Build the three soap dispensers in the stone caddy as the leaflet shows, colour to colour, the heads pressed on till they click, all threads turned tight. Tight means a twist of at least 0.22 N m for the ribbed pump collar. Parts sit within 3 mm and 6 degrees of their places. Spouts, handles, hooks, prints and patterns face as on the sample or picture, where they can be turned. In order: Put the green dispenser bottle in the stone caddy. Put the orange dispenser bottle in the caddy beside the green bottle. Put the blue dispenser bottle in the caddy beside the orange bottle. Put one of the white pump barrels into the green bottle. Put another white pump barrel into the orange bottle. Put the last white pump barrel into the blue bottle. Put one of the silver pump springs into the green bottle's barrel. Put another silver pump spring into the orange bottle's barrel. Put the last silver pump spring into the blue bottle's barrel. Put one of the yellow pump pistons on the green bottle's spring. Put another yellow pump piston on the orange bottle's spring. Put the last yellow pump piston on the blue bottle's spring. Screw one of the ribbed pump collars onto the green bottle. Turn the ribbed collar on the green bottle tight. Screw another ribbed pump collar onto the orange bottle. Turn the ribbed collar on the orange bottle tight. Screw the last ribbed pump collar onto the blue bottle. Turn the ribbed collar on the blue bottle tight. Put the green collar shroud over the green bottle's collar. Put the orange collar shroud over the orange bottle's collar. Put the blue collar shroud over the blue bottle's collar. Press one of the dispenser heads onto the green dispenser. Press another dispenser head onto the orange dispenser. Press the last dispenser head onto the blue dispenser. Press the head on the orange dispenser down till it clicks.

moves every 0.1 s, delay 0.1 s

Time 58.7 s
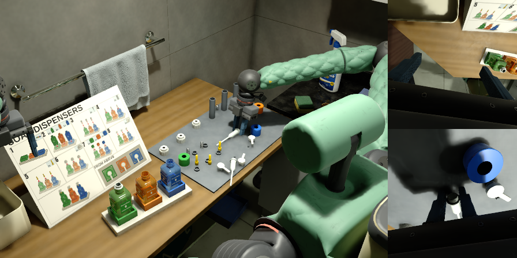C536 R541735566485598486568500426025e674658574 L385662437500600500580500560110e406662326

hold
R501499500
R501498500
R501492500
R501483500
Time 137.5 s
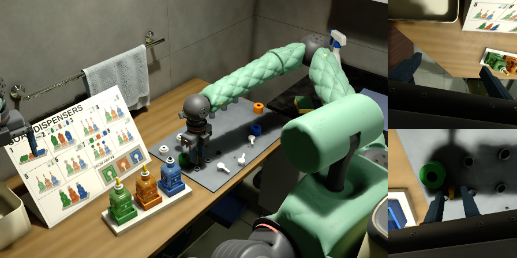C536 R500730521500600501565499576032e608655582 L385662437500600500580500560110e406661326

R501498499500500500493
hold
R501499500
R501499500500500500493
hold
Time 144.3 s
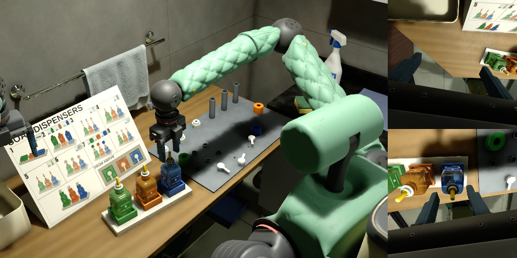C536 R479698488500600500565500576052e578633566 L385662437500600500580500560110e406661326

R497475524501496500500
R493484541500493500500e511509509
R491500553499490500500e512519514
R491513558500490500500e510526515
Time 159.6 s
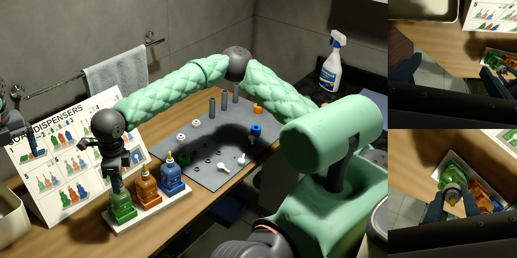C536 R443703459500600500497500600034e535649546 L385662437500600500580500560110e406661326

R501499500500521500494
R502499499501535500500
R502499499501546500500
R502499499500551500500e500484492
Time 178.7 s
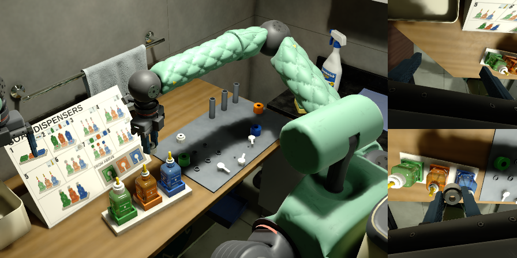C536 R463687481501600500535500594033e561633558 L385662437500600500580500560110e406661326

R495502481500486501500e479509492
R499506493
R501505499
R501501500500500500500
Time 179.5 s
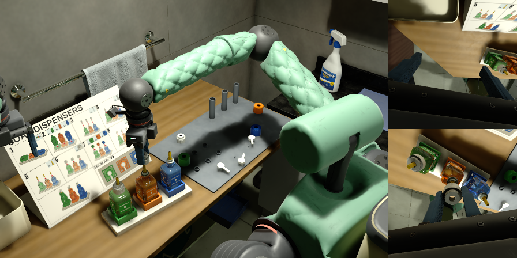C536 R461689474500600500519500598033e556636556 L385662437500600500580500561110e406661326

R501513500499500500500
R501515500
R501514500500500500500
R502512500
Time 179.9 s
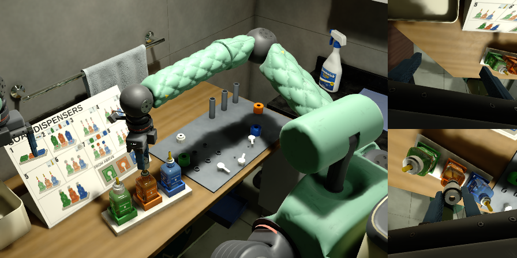C536 R460695474500600499519501598033e555639557 L385662437500600500580500561110e406661326

R502511499
R502510499
R501509500e495506499
R501506500
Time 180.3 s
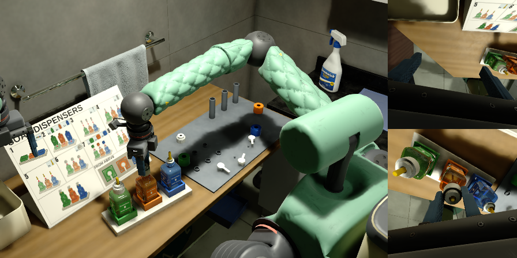C536 R460701474501600500519500598033e554641558 L385662437500600500580500560110e406661326

R501502500
hold
hold
hold
R502500500
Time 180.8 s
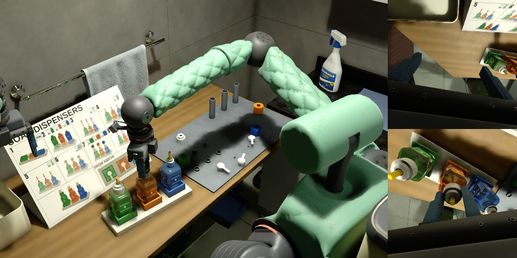C536 R460702474501600500519500598033e554642558 L385662437500600500580500560110e406661326

R502502500500502500500
R502502500500514500500
R501501499500529500500
R501501499500541500500e499485492
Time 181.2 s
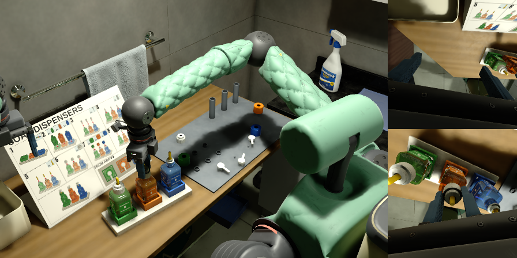C536 R460703474500600500538500592033e555640557 L385661437500600500580500560110e406661326

R501501499500550500500
R501501500500553500500e501479489
R501501500500553500500
R501501500500555500500e501478487
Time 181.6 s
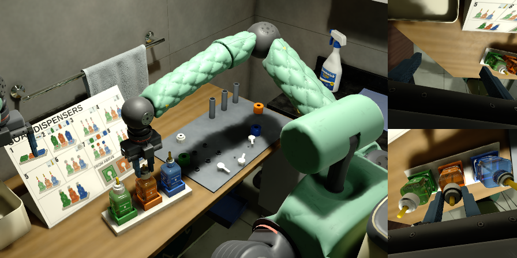C536 R460703474501600500591499541033e557629553 L385662437500600500580500561110e406661326

R501501500500555500500
R501501500500554500500e501476484
R501501500500554500500
R501501500501554500500
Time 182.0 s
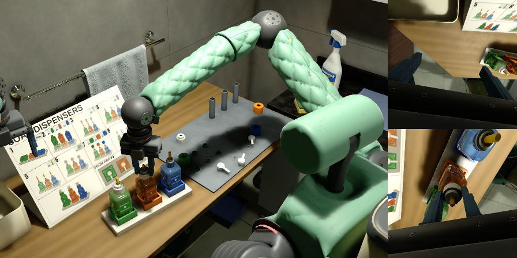C536 R460703474501600499593499462033e559617546 L385662437500600500580500560110e406661326

R501501500501553500500e500474478
R501501500501554500500
R501501500501555500500e499472473
R502501500500554500500
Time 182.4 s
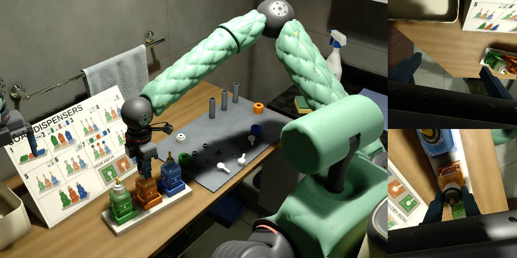C536 R460703474501600500539499408033e561605536 L385662437500600500580500560110e406661326

R502501500500555500500e498473469
R501501500501553500500
R501501500501553500500
R501501500501554500500e496475460
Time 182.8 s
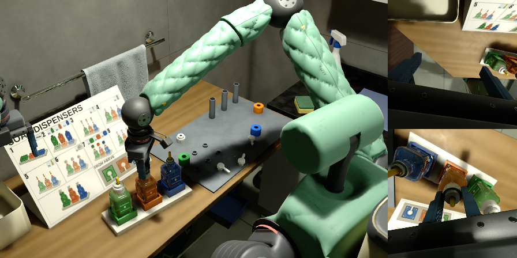C536 R460703474501600500461500408033e563592523 L385662437500600500580500560110e406661326

R501501500501554500500
R501501500500553500500
R501501500500552500500e493481455
R501501500500547500500
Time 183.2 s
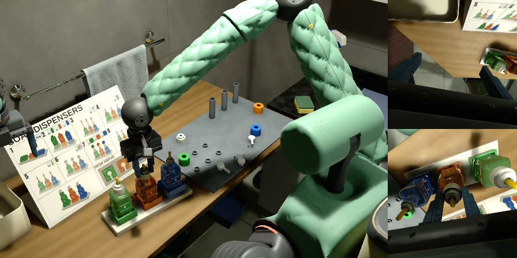C536 R460703474501600499407500462033e564581505 L385662437500600500580500561110e406661326

R501501500501538500500e492492472
R502500500501521500500
hold
hold
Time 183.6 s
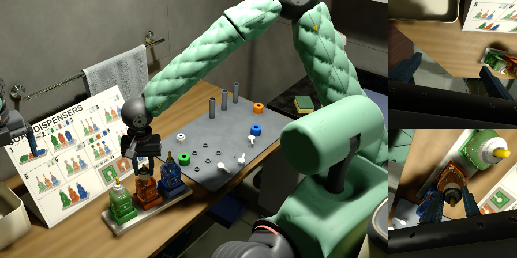C536 R460703474501600500400501498033e564577497 L385662437500600500580500560110e406661327

hold
hold
R501498499500500500500
hold
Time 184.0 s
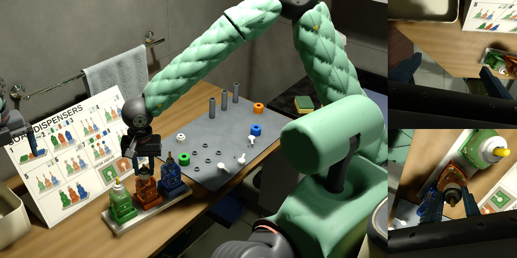C536 R460703474501600500400501498033e564577496 L385662437500600500580500560110e406661326

hold
R502499500
R502499500500500501513
hold
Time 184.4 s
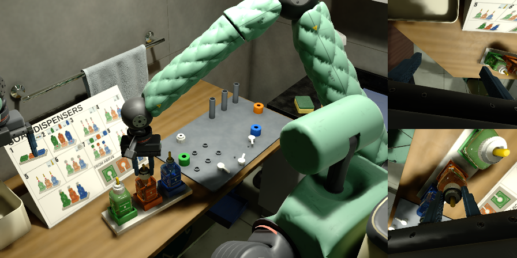C536 R460703474500600500400500498033e564577496 L385661437500600500580500560110e406661326

hold
hold
R501499500500497500500
R501499500500486500500
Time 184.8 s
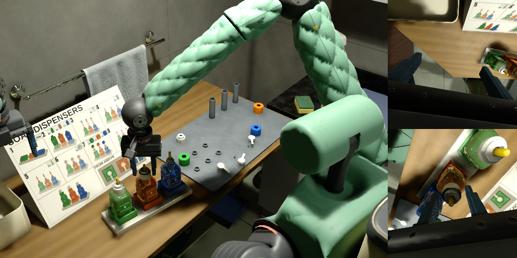C536 R460704474500600500400500496046e564577497 L385662437500600500580500560110e406661326

R502500500500473500500
R502500500499460500500
R501499500499452500500
R501499500500451500500
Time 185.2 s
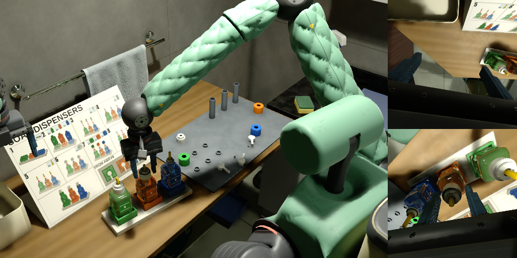C536 R460704474501600499416500445046e564584512 L385662438500600500580500560110e406661326

R501499499500449501500e491529538
R502499499500449501500
R502499499500449500500
R502499500500449500500
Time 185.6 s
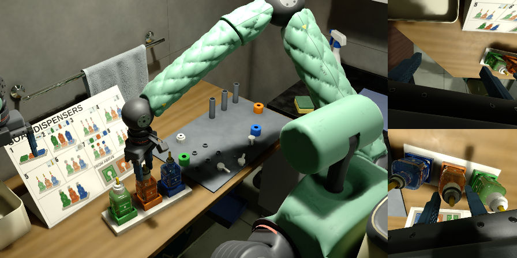C536 R460704474501600500476500403046e563596527 L385661437500600500580500561110e406661326

R501499500499449500500e489535531
R501499500499450500500
R501499500500449500500
R502498500500450500500e490532522
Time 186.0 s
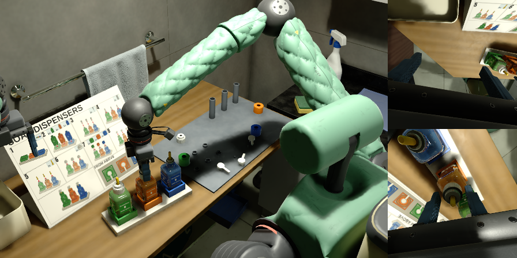C536 R460704474501600500550500413046e561609540 L385662437500600500580500560110e406661326

R502498500499449500500
R501499499499450501500e489532519
R501500500500449501500
R502499500500449500500
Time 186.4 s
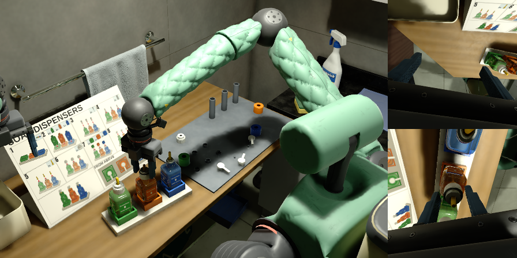C536 R460704474500600500596500472046e559621549 L385661437500600500580500560110e406661326

R502499499500450500500e490531513
R501498499500450500500
R501498499500449500500e490528510
R501499500499450500500
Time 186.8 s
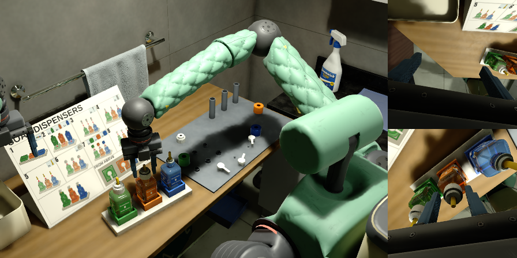C536 R460704474501600500589500545046e556632554 L385662437500600500580500560110e406661326

R502499500500449500500e491526508
R502500500500450500500
R501499499500451500500
R501499499500456500500e491523505
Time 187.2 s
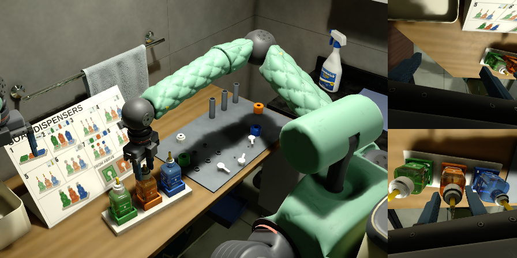C536 R460704474501600500535500594046e554643558 L385662437500600500580500560110e406661326

R501498500500465500500
R502498499500480500500
R502499500500493500500
hold
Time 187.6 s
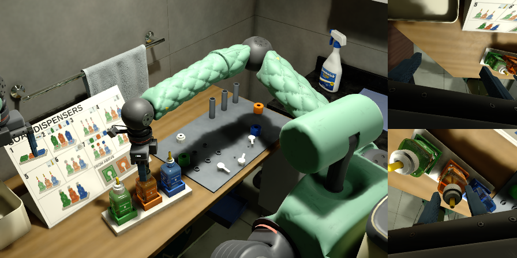C536 R460704474501600500502500600046e553646559 L385662437500600500580500560110e406661326

hold
R501499500500500500494
hold
hold
R502498499500500500494
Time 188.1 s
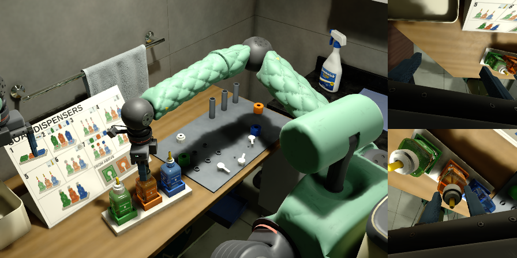C536 R460704474501600500502500600040e553647559 L385662437500600500580500560110e406661326

hold
R501498500500500501494
R501499500
R502499500500500500494
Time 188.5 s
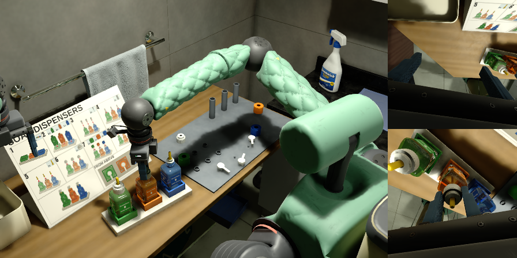C536 R460704474500600500502500600034e553647559 L385662437500600500580500560110e406661326

R502499500500503500500
R501499500500515500500
R501499499500528500500e499490495
R501499499500541500500
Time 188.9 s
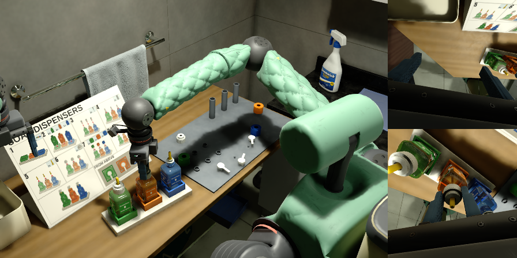C536 R460704474501600500517500599034e554644558 L385662437500600500580500560110e406661326

R501499499500550500500e501482492
R501499499500553500500
R502499499500553501500e502480490
R501499499500554501500
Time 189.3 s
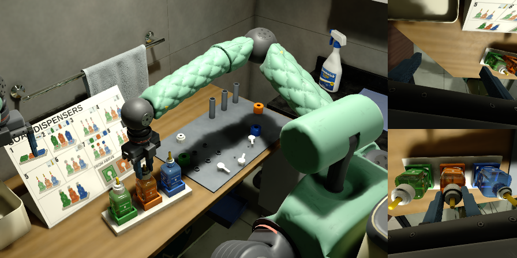C536 R460704474501600500579499562034e556633555 L385662437500600500580500560110e406661326

R501499500500553500500e501479488
R501499500500554500500
R501499500500554501500e502476486
R501499500500553501500
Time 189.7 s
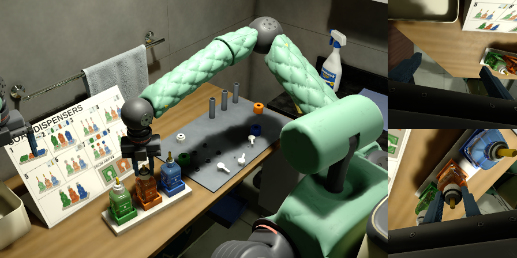C536 R460704474501600500599499488034e558622549 L385662437500600500580500560110e406661326

R501500499500554500500e500475482
R502499499501554500500
R502499500501554500500
R502500500500553500500e499476476
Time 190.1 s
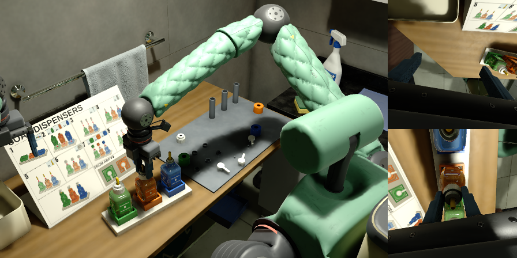C536 R460704474500600500561500420034e560610541 L385662437500600500580500560110e406661326

R501499500500554500500
R501499500500554500500
R501499499500554500500e497474468
R502500499500554500500
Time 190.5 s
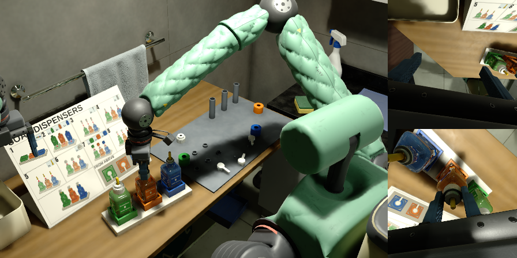C536 R460704474500600500485500401034e562596528 L385662437500600500580500560110e406661326

R502500499500553500500
R501499500500554500500e495477461
R501499500500553500500
R501499500500554500500
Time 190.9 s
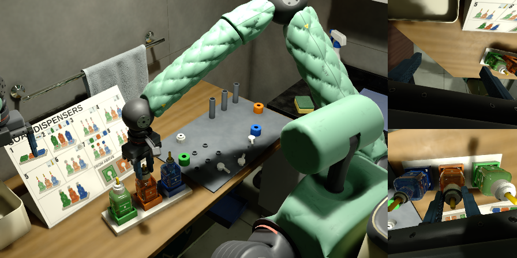C536 R460704474501600500419500442034e563584511 L385662437500600500580500560110e406661326

R501499500500552500500
R501499500500552500500e491484451
R502499500501552500500e491486451
R502499500501547500500e491496474
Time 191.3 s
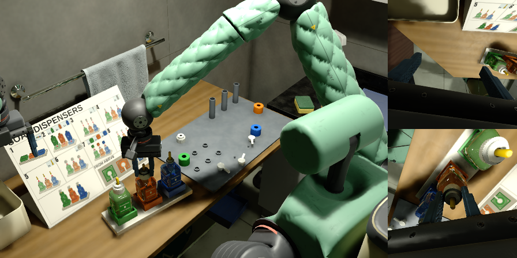C536 R460704474501600499401501516034e563576491 L385662437500600500580500560110e406661326

R502499500501537500500e492505500
R502499501500521500500
hold
hold
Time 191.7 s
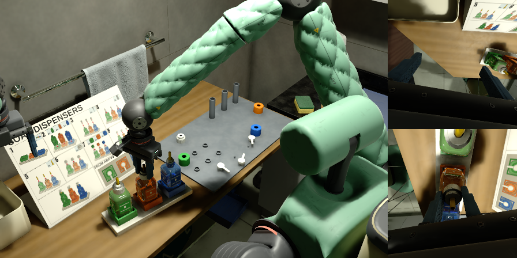C536 R460705474500600500418500557034e563575491 L385662438500600499580500560110e406661327

hold
R501499499500500500513
hold
hold
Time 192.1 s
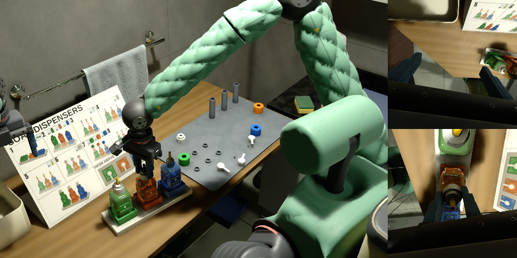C536 R460705474500600500418500557036e563575491 L385662437500600500580500561110e406661326

hold
R502498500500497500500e492507510
R502498499500485500500e493516534
R502499500500472500500e493523547
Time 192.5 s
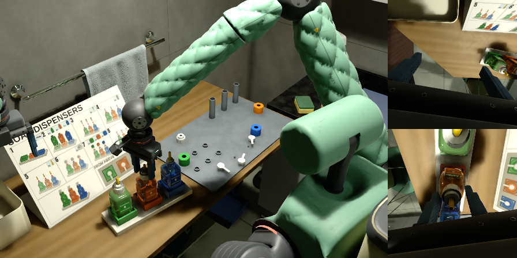C536 R460704474500600500416500554047e563577497 L385661437500600500580500560110e406661326

R501500501500459500500
R501499500500451500500
R501498499499447500500
R501498499499447500500
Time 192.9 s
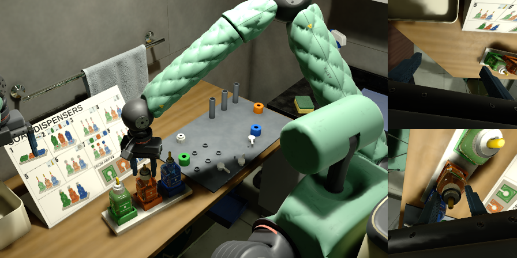C536 R460705474501600500400501493047e563588517 L385662438500600500580500560110e406661326

R502499499500446500500
R502499499500447501500e490533534
R502499500499447501500
R501499500500447500500
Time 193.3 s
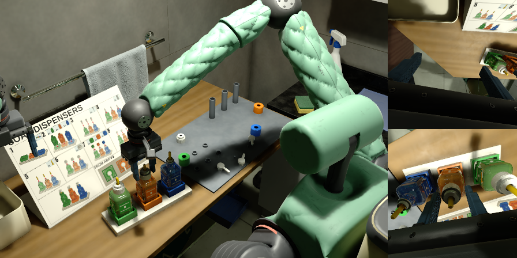C536 R460705474500600500435500424047e562600533 L385662437500600500580500560110e406661326

R501499500500447500500e489535527
R501499499500446500500
R502498499499446500500
R502498500499446500500e490534522
